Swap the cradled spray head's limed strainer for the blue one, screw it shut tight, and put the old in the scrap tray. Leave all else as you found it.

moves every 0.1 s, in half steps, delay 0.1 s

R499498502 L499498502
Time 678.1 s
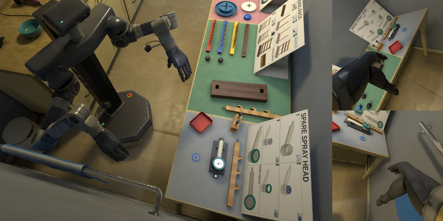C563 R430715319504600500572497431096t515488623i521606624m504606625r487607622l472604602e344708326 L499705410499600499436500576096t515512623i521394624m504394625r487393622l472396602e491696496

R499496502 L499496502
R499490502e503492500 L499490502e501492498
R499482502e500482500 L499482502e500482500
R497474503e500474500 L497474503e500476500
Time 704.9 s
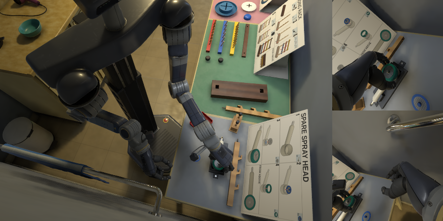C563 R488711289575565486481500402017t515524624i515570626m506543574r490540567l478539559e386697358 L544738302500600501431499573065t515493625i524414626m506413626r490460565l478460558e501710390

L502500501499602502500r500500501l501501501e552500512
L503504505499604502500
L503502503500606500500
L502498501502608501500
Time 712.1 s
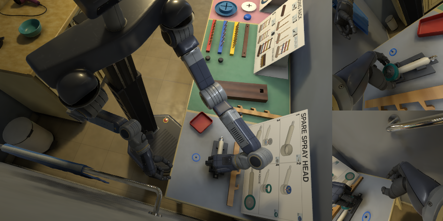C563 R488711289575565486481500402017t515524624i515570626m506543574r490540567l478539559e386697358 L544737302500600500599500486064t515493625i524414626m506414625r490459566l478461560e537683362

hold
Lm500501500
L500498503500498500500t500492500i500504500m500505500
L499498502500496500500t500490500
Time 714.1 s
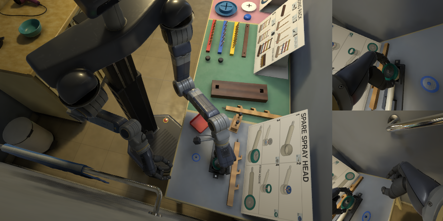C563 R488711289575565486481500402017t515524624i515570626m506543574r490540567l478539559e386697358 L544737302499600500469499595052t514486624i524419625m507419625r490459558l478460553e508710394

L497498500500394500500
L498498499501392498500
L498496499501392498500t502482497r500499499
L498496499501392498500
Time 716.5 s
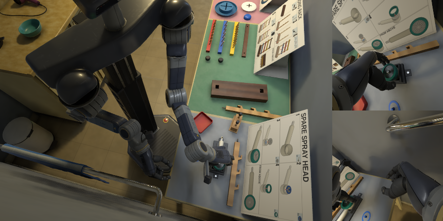C563 R488711289575565486481500402017t515524624i515570626m506543574r490540567l478539559e386697358 L544736302499600501400499501064t514493624i524414626m506413626r490458559l478460554e498703374

L500500503498608499500r500500504l500500502
L500500503498608499500r500500502l500500502
L500498503500606500500r500500502
L503498503500604500500l500500502e536504522
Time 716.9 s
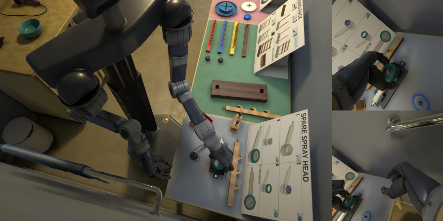C563 R488711289575565486481500402017t515524624i515570626m506543574r490540567l478539559e386697358 L544737302500600501433499574065t514493624i524414626m507413626r490459564l479461557e501710390

L504500501499602502500r500500502e553500508
L503502503499602502500l500500502
L503500503500606500500
L500500503502608501500
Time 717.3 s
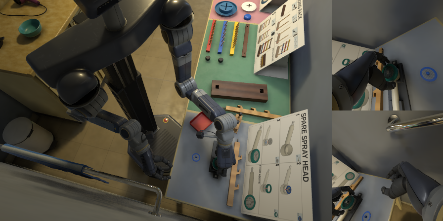C563 R488711289575565486481500402017t515524624i515570626m506543574r490540567l478539559e386697358 L544737302500600500495500600065t514493624i524414626m507413626r490459566l478461559e510710392

L500498503502608501500
L502498501502608501500
L503498503502610501500
L503498503502610501500
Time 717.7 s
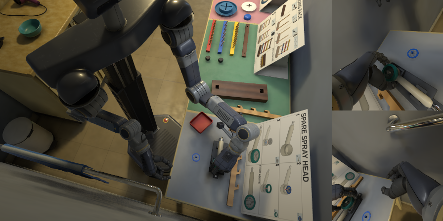C563 R488711289575565486481500402017t515524624i515570626m506543574r490540567l478539559e386697358 L544737302501600500577499564065t514493624i524414626m507413626r490459566l478461560e523702379

L502498501502608501500
L499496502502604501500
L499496504500570500500
L500496503499528502500
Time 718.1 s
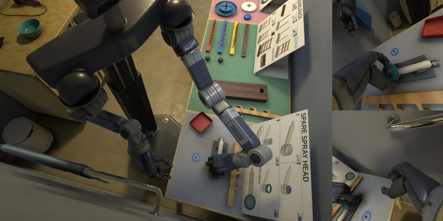C563 R488711289575565486481500402017t515524624i515570626m506543574r490540567l478539559e386697358 L544736302500600501600500491065t514493624i524414626m507413626r490459566l478461560e536686363

hold
hold
L499500504
hold
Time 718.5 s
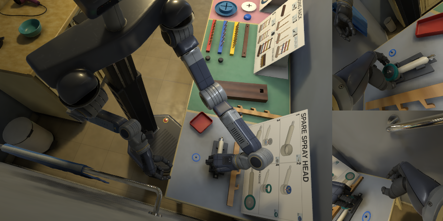C563 R488711289575565486481500402017t515524624i515570626m506543574r490540567l478539559e386697358 L544736302499600500599501485065t514493624i524414626m507413626r490459566l478461560e537683361

Lt501495500i500506500m500505500
L499500502501498498500i500510500
L500500503500496500500i500504500m500505500
L500498503500494500500t500496500i500501500m500505500
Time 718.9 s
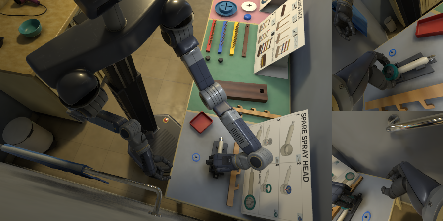C563 R488711289575565486481500402017t515524624i515570626m506543574r490540567l478539559e386697358 L544737302500600501599500486056t515489624i524419626m507418626r490459566l478461560e536683361

Lt500498500i500501500m500501500
L499498502498496499500t500492500i500506500m500504499r500500498l501500498
L499500502498478499500t501485498i499509499m499507498r500500497l501500497
L499500502500438500500t501483498i499510499m499509498
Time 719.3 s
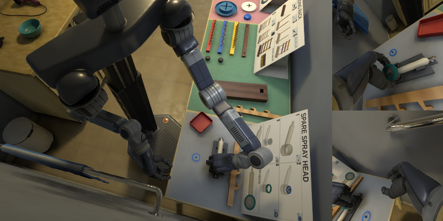C563 R488711289575565486481500402017t515524624i515570626m506543574r490540567l478539559e386697358 L544736302500600500599500489055t515488625i524419626m507418626r490459566l479461560e536684362

L499498502500406500500t502482497i499511498m499510498r500500497l501500497
L500498503497392500500r500500497
L500498503497390500500l500500498
L499498502500390500500r499500497l500500498
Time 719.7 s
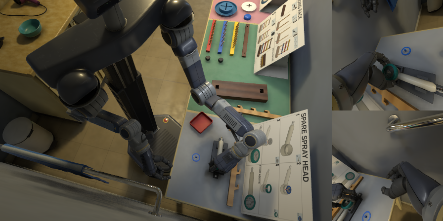C563 R488711289575565486481500402017t515524624i515570626m506543574r490540567l478539559e386697358 L544737302500600500587500549052t515487624i524421625m506420625r491459562l479461556e529698374

L499498502500392500500
L499496502499392502500r500500497l500499498
L499496502499392502500
L497496500498394499500
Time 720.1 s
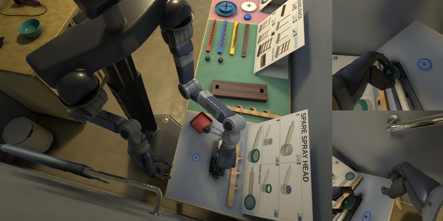C563 R488711289575565486481500402017t515524624i515570626m506543574r490540567l478539559e386697358 L544736302499600501512499599052t515487624i524421625m506420625r490460559l479460553e515708388

L497496500498396499500m501509498r500499498l500499498e450508516
L498498499500394500500e445500491
L496500499500392500500e455494470
L496500499500392500500r499499499l500499499
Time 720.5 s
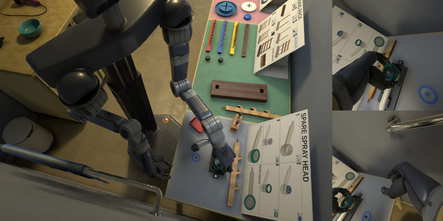C563 R488711290575565486481500402017t515524624i515570626m506543574r490540567l478539559e386697358 L544736302499600500445500584052t515488624i524421625m507420625r490459557l478459551e504710393

L497498500500390500500
L497498500502390501500
L497498500502390501500
L497498500502390501500
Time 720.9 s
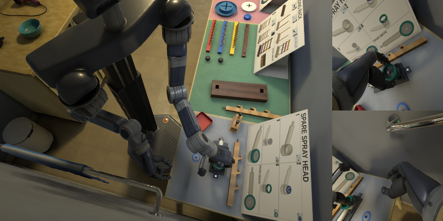C563 R488711289575565486481500402017t515524624i515570626m506543574r490540567l478539559e386697358 L544736302499600499400499507052t515488624i525421625m507420625r490458556l478458551e499706381

L497498500502390501500
L499498502502390501500
L497494503502404501500
L496490502502446501500
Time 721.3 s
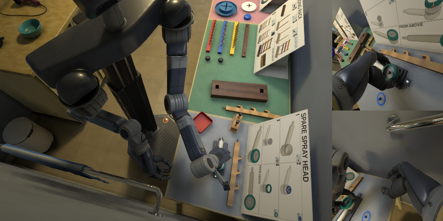C563 R488711289575565486481500402017t515524624i515570626m506543574r490540567l478539559e386697358 L544736302500600499427500432052t514488624i524421625m507420625r490458556l478458551e498693360

L496486502
L497484503
L497486503502500501500
hold
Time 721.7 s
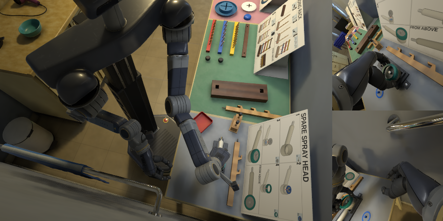C563 R488711289575565486481500402017t515524624i515570626m506543574r490540567l478539559e386697358 L544734302500600500438500422052t515488624i524421625m507420625r490458556l478458551e499688354

hold
R519506505500496500500t500501501i500497500 L501476506
R538514511500490500500t500502500i500495499r500500499 L506452515498500499500
R558522514500484500500t501512498i502487497m500500498r500500498l500500499 L520446542492502494500e480528527
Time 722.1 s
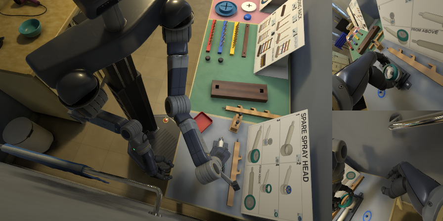C563 R491712290575565488484500401017t515524624i515568626m506543574r490540566l478539559e387698357 L544730302500600500438500422052t515488624i524421625m507420625r490458556l478458551e499687353

R574528517498478499500t500502500i500499500m500500499r500500499l501500500 L533452574487506487500t503481498i498509499m500508499r500499500e464546550
R587532520498474499500m500500501 L543452595486506483500e455548561
R593536522500472500500m500500501r500500501 L548450605484506482500e452538559
R599538522500472500500l500500501 L551452607483506480500e457532558
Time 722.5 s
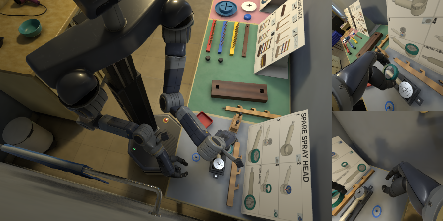C563 R505717293577564498498500400010t515529624i516564625m506543574r490540565l479539559e396704350 L551720315508599491435498424052t516488624i524421625m507420625r490457556l478458551e493695363

R599538522500472500500 L555454606483504480500e480534562
R591536518500474500500 L560458604484504479500t500482498i498510499e508538566
R580530517500476500500 L564462602484506479500e519538571
R561522514500482500500 L565464600481506479500e522534570
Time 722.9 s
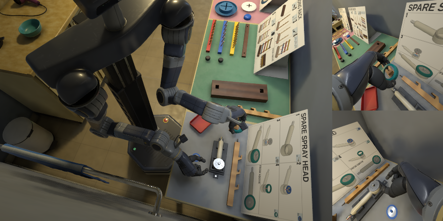C563 R529727298575564516521500402013t515527624i515566626m506543574r490540566l479539560e410710342 L566709339523594475431497427052t517487624i523421625m507420625r490457556l478458551e488703377

R541516510500488500500 L569466599481506479500
R519508505500494500500 L572468595479506478500
L573470594479506478500
R499500502 L574472592479506478500
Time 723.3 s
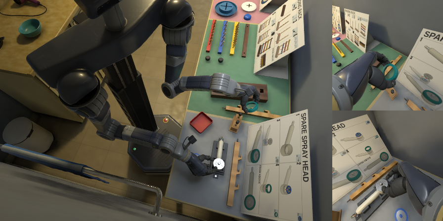C563 R537730300573564522529500404013t515527624i515566626m506543574r490540566l479539560e418711339 L583702360535584459427497431052t516488624i523421625m507420625r490457556l478458551e494710392

L575474591481506479500
L571476587481506479500t500482497i499510499
L566478580483506480500
L551480563487504484500
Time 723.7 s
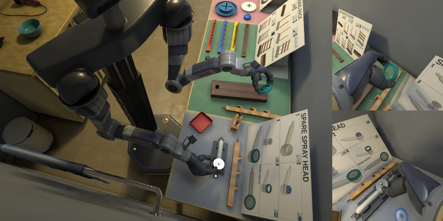C563 R537730300573564522529500404013t515527624i515566626m506543574r490540566l479539560e418711339 L599696379544571446423499436052t516487624i523421625m507420625r490457556l478458551e498711401

L537486543490502490500
L518494522494500495500
hold
R497498500 L499500502
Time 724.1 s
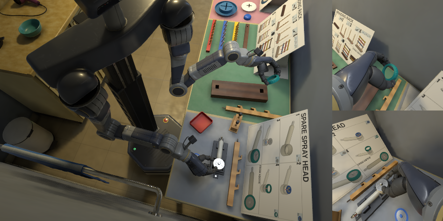C563 R537730300573564522529500404013t515527624i515566626m506543574r490540566l479539560e418711339 L606693386548565441422500437052t515487624i523421625m507420626r490457556l478458551e501711395

hold
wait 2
L497498497
R497500500
L496498499
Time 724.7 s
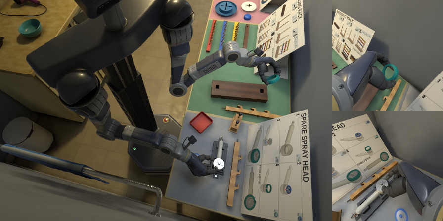C563 R537730300573564522529500404013t515527624i515566626m506543574r490540566l479539560e418711339 L606693386548565441422500437052t515487624i523421625m507420626r490457556l478458551e501711395

hold
L497500500
Lt500482498i499510499
R502502501
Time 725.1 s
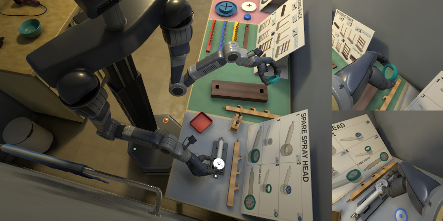C563 R537730300573564522529500404013t515527624i515566626m506543574r490540566l479539560e418711339 L606693386548565441422500437052t515487624i523421625m507420626r490457556l478458551e500711396

R510508503
R517512504
R519514505
R518516507
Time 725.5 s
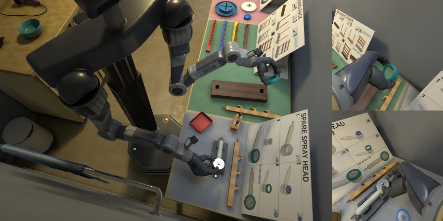C563 R539732300573564522529500404013t515527624i515566626m506543574r490540566l479539560e420712338 L606693386548565441422500437052t514488624i524421625m507420626r490457556l478458551e500711396

R518516507
R515512504
hold
hold
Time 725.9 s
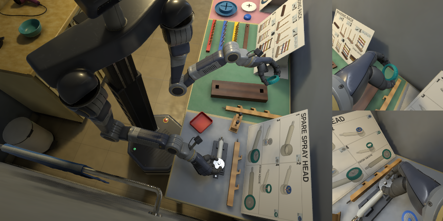C563 R543735301573564522529500404013t516527624i515566626m506543574r490540566l479539560e423712337 L606693386548565441422500437052t514488624i524421625m507420626r490457556l478458551e500711396

hold
Rt499506500i500495500
hold
Ri500494500
Rt499505500i500494500
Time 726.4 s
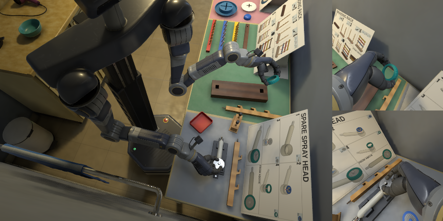C563 R543735301573564522529500404008t516530625i516563626m506543574r490540566l479539560e423712337 L606693386548565441422500437052t514488624i524421625m507420626r490457556l478458551e500711396

Rt499505500i500494500
Rt499505500i501493500
Rt499501499i501493499
Rt499505498i501495498l500500499
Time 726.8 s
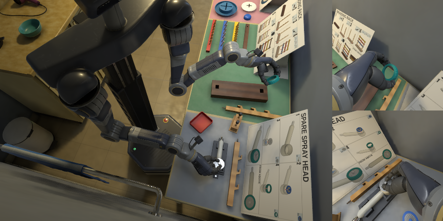C563 R543735301573564522529500404001t516534625i516558626m506543574r490540566l479539560e423712337 L606693386548565441422500437052t514488624i524421625m507420626r490457556l478458551e500711396

Rt499509497i501491496m500500498r500500498l500500498
Rt500515495i502489495m500500497r500500497l501500497 Lt502481498
Rt500514496m500500497
Rt500512496m500500497r500500497l501501497
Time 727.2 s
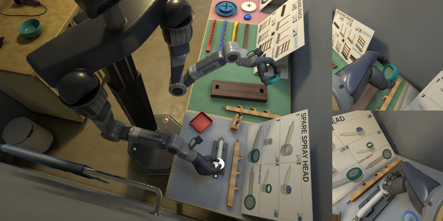C563 R543735301573564522529500404000t516534625i516556626m506544573r490540565l479539559e423712337 L606693386548565441422500437052t514488624i524421625m507420626r490457556l478458551e500711396

Rt499508498i501492498m500500497r500500497
Rt499505499i501494499m500500497l500500498
Rt499506498i501494498m500500497r500500497l500500498
Rt499508498i501492498m500500497r500501498
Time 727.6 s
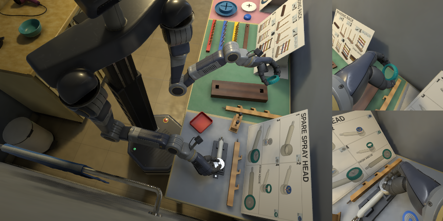C563 R543735301573564522529500404000t516535625i516557626m506544569r490540561l479540555e423712337 L606693386548565441422500437052t515487624i524421625m507420626r490457556l478458551e500711396

R499494502t500509497i501491497m500500497r500501498l500501498
R497478500t500508498i501493498m500501498
R491468498500502500500t500506498i501494498r499501499
R478472492500504500500
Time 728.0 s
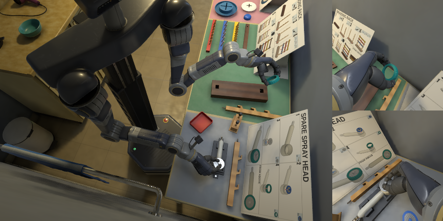C563 R543733301573564522529500404000t516535625i516556626m506544566r490541559l479540553e423712337 L606693386548565441422500437052t515487624i524421625m507420626r490457556l478458551e500711396

R457482486500508500500m500500501r500501500l500500501
R437490479498512499500
R425498474498514499500
R422500472500514500500t501507498
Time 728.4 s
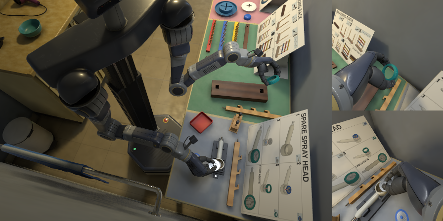C563 R535729298574564517523500403001t516535624i516557626m506545566r490542559l478541553e417711340 L606693386548565441422500437052t515487624i524421625m507420626r490457556l478458551e500711396

R424502473500514500500t501506499
R429512475500512500500r500500501
R446528481500510500500
R469548490
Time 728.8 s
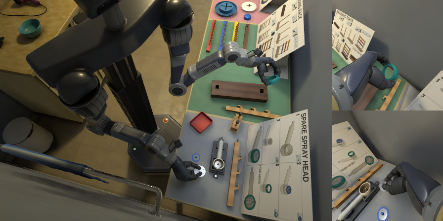C563 R518731292576565510513500401001t516535625i516557626m506545566r490542559l478541554e405708346 L606693386548565441422500437052t515487624i524421625m507420626r490457556l478458551e500711396

R488556498
R497548500
R497534500500502500500
R499526502
